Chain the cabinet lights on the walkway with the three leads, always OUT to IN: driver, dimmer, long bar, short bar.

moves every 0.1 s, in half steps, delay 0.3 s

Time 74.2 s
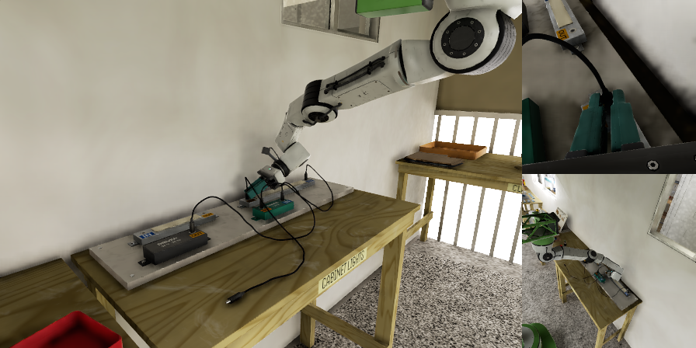C515 R488590520424550459453500588011e540509478

hold
hold
R504500499
R507496502503496497500
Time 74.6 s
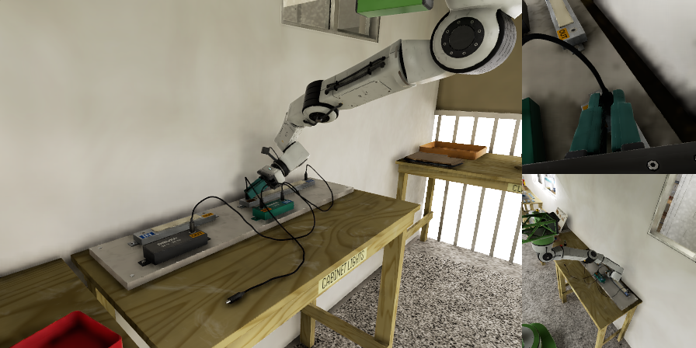C515 R487589520424550459452500588020e541509479

R512488504507488491500
R517478506511476483500
R524472506516466475500
R529460502520460473500
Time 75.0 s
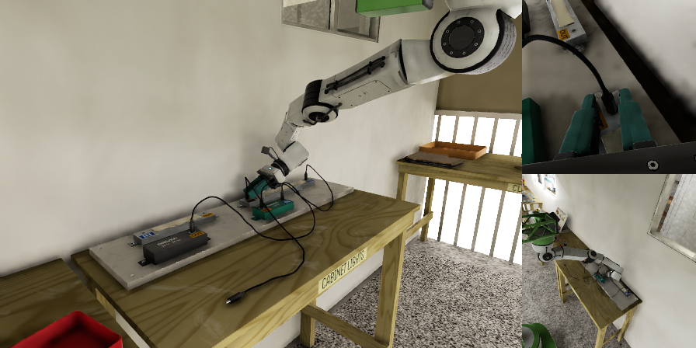C515 R488589520426552458450500587024e540508479

R527450492522458474500e458452480
R524444480526458477500e434446457
R522440468526458479500e420454436
R517444455525458482500e417464418
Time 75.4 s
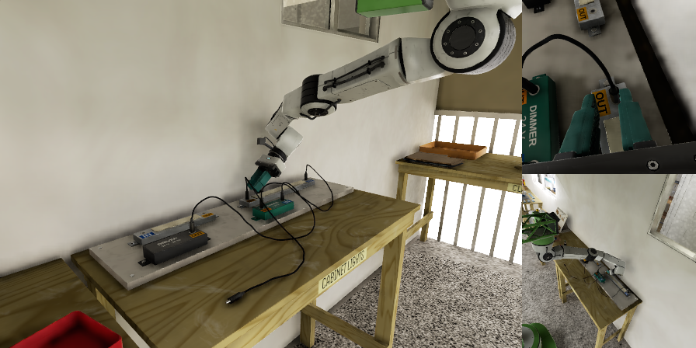C515 R494582521448569450430500572024e535501477

R512450446526456484500e420472404
R509456439527456486500e426480396
R507462435525456488500e435486386
R506470431527456492500
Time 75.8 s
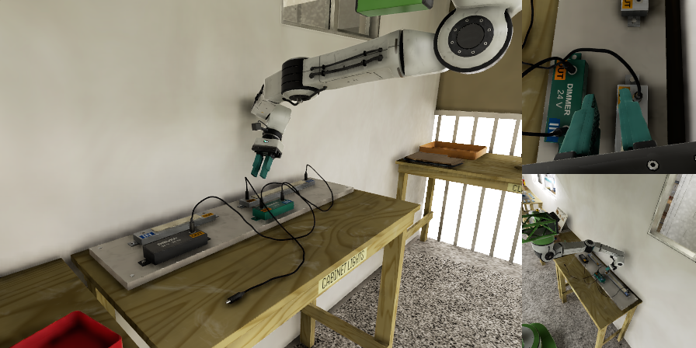C515 R498570514474584453412499547024e518493461

R503474428526456494500
R502480426526456496500
R502484426525454497500
R501488425523454500500
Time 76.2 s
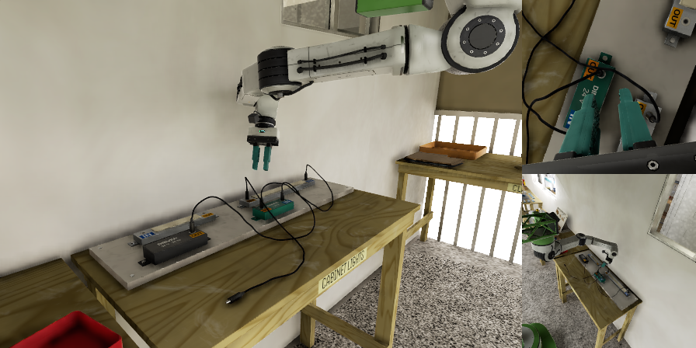C515 R499562500494594466401499517024e506491435

R500492427522456502500e495514380
R498494428521456505500e503508379
R497496426521456505500
R497500426519454505500
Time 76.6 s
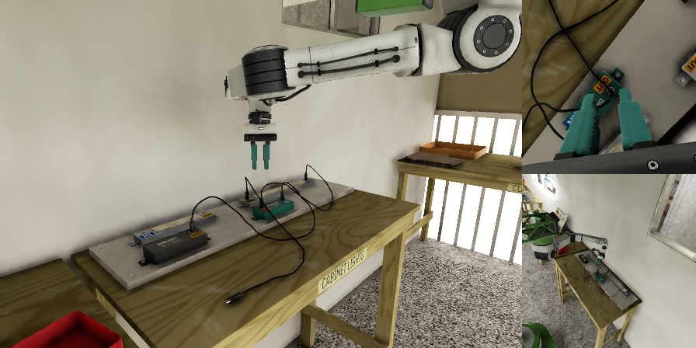C515 R499559482502599486402500479024e503494408

R497502426518454508500
R495504427514454509500
R495506427512456510500
R496510429512456510500e542514409
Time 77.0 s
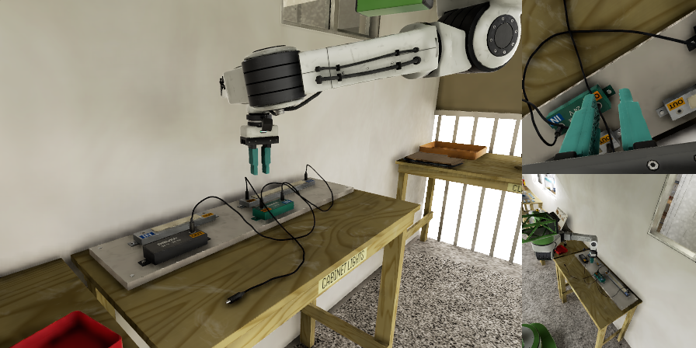C515 R499558468500600500413500451024e507498383

R495512427511454511500
R494512427509454512500
R494514429507454512500
R494516429506452510500
